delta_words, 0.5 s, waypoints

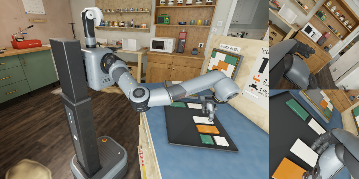R 402 430 572, 12 99 -7, 16 5 99, 58, tips 17 10 124, 27 83 125, 6 84 125, -13 40 66. L -192 258 1397, 99 15 3, 2 7 -100, 96, tips 17 13 122, 29 -106 123, 6 -107 125, -18 -107 121. Base. Camera 509, 1 45 89, 100 -2 0

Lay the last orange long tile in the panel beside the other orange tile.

R left 1 down 27 near 32 tipaway 4 ccw 3 tipleft 6 open 1t500500500i500499500m500500500r500500500 L right 0 B500500500
